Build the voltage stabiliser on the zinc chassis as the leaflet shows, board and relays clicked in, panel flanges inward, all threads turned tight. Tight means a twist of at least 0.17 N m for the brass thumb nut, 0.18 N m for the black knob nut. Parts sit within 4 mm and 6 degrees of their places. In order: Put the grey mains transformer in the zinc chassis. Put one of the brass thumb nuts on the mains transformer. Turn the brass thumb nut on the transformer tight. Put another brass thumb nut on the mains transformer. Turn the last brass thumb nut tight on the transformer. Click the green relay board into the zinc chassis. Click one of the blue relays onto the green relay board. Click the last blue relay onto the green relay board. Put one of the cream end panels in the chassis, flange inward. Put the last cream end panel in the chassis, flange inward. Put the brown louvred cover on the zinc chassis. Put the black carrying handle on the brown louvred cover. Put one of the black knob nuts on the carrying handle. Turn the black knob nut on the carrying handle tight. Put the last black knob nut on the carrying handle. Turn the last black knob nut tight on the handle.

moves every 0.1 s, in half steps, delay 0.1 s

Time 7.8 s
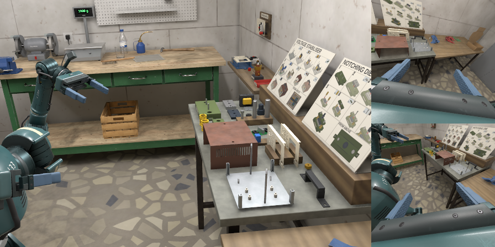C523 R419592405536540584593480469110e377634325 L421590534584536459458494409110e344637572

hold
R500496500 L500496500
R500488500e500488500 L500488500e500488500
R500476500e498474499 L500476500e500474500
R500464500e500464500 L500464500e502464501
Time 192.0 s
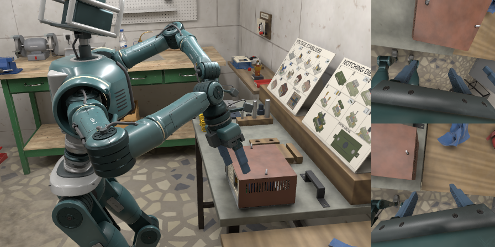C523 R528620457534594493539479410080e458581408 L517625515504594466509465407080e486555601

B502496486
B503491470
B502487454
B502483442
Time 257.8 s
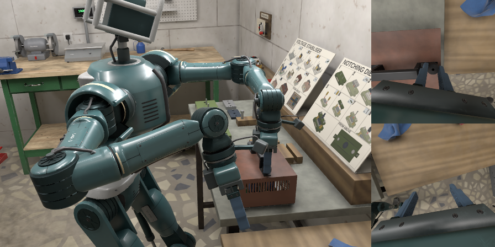C523 R524621405528594481502479402080e440583386 L555638481500600499470499405025e547580556

L500500500501620498500
L500500500501620498500
L501500503501618498500
L501500503501620498500
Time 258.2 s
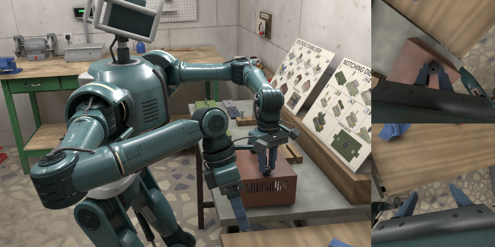C523 R524621405528594481502479402080e440583386 L555638481500600499407499463025e547581556

L501500503501620498500
L502500501501620498500
L502500501501618498500
L502500501501620498500
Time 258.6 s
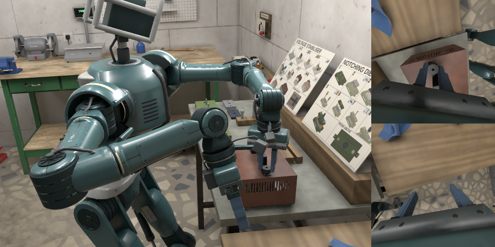C523 R524621405528594481502479402080e440583386 L554638481499600499408500539025e547582556

L504500502501620498500
L504500502501618498500
L504500502501618498500
L504500500499618497500
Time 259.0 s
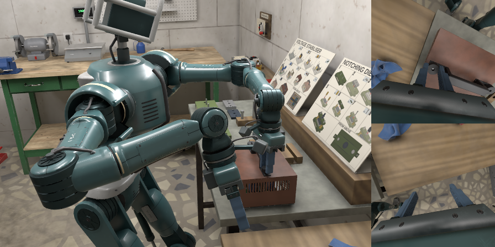C523 R524621405529594481502479402080e440583386 L554638481499600499484500599025e547583556

L504500500499620497500
L503500499499620497500
L503500499501618498500
L503500499501612498500
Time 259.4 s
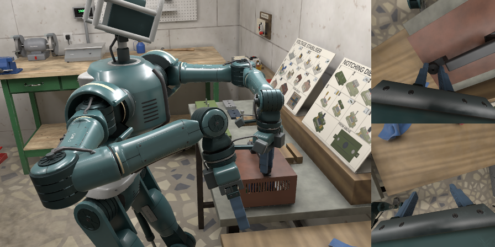C523 R524621405529594481502479402080e440583386 L554638481499600499566501575025e547583556

L503500499499586497500
L503500499499554497510
L503500499501526498509
hold
